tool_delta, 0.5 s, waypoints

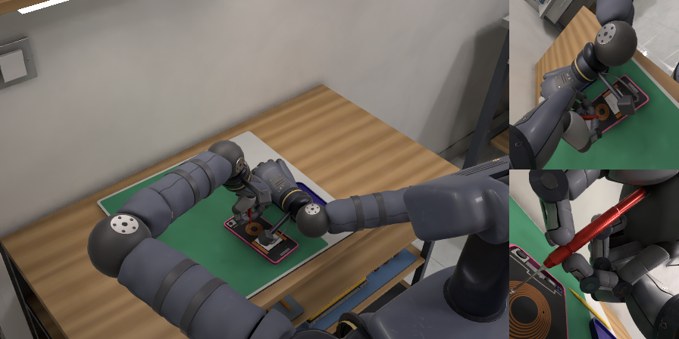R 27 961 1056, -26 64 73, -52 -73 45, 0, tips 35 65 102, 21 42 64, 5 40 64, -10 38 59, -22 38 55. L 7 952 914, -20 98 -7, -71 -20 -67, 0, tips 18 -36 107, 19 -57 108, 6 -45 63, -10 -43 56, -22 -42 51. Base. Camera 1796, 2 66 75, 100 -2 0

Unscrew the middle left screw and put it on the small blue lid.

R500501500t500500500i500500501m500500500r500500500l500500500 L500500502497507467501t501493496i501505498m500500500r500501500l500500500 B500500500
